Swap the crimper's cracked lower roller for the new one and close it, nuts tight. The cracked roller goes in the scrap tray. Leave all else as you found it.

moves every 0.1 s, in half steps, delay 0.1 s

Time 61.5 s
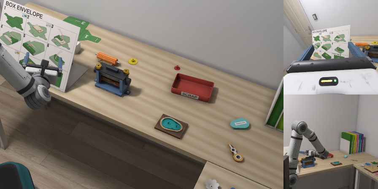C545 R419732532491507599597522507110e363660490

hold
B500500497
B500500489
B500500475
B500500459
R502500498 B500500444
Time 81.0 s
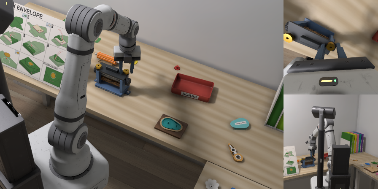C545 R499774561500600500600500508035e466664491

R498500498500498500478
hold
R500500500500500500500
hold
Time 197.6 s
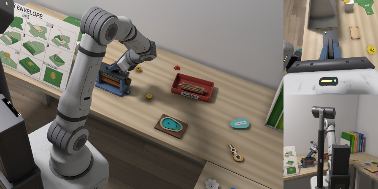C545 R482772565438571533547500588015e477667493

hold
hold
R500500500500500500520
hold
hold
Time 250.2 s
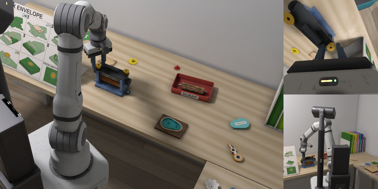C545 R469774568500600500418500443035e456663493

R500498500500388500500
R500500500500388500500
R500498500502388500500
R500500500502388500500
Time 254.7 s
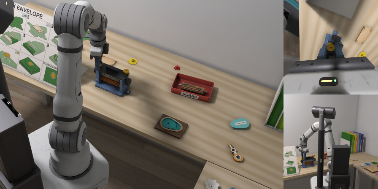C545 R469774568501600500512500599026e455663493

R500500500500500500510
R500500500500500500509
hold
hold
R500500500500492500500
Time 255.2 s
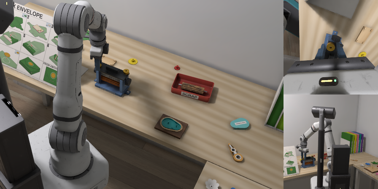C545 R469774568501600500512500599035e455663493

R500500500500454500500
R500500500500414500500
R500500500500394500500
R500500500500390500500
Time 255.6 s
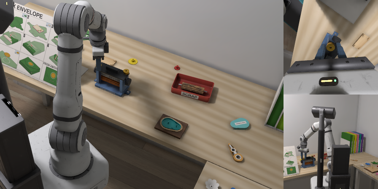C545 R469774568501600500481500598035e455663493

R500500500500388500500
R500500500500388500500
R500500500500388500500
R500500500500388500500
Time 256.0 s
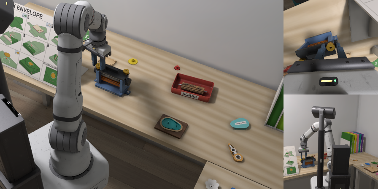C545 R469774568500600500417500556035e455663493

R500500500500388500500
R500500500500388500500
R500498500500388500500
R500498500500388500500
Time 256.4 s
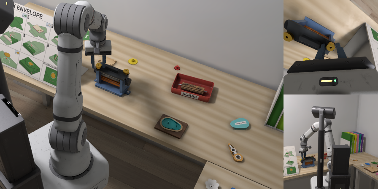C545 R469774568500600500402500479035e456663493

R500500500500388500500
R500500500500388500500
R500500500500388500500
R500500498500388500500
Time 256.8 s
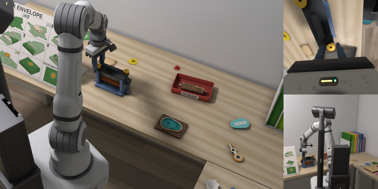C545 R469774568500600500447500415035e456663493

R500500498502388500500
R500500500502388500500
R500498500500388500500
R500500500500388500500
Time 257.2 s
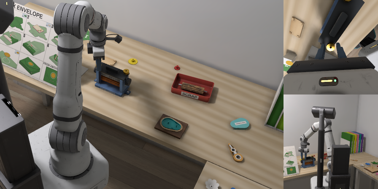C545 R468774568500600500523500403035e456663493

R500500500500388500500
R500500500502396500500
R500500500500434500500
R500500500500474500500
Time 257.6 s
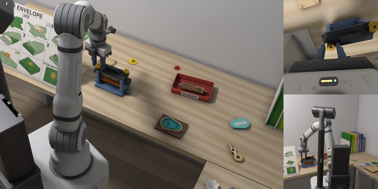C545 R469774568500600500585500448035e456663493

hold
hold
R500498500500500500478
hold
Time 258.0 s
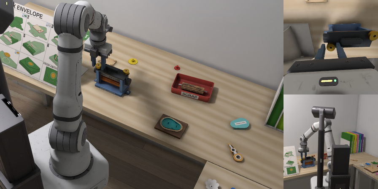C545 R469774568500600500591500458035e456663493

hold
hold
R500500498500508500500
R500500498500544500500
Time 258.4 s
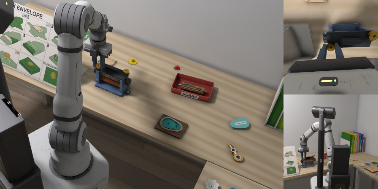C545 R469774568500600500591500458025e456663493

R500500500500584500500
R500500500500608500500
R500500500500612500500
R500500500500612500500
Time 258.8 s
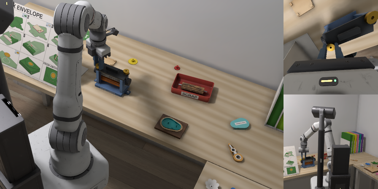C545 R469774568500600500560500420024e456663493

R500500500500612500500
R500500500500612500500
R500500500500612500500
R500500500500612500500
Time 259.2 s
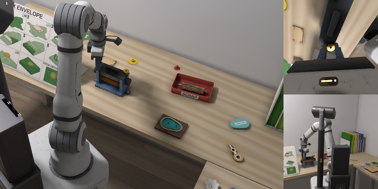C545 R469774568500600500484500401024e456663493

R500500500500612500500
R500500500500612500500
R500500500500612500500
R500500500500612500500
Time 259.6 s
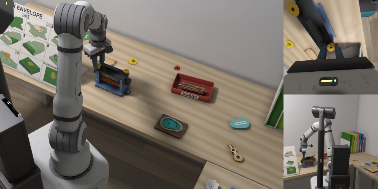C545 R469774568500600500418500443024e455663492

R500500500500612500500
R500500500500612500500
R500500500500612500500
R500500500500612500500
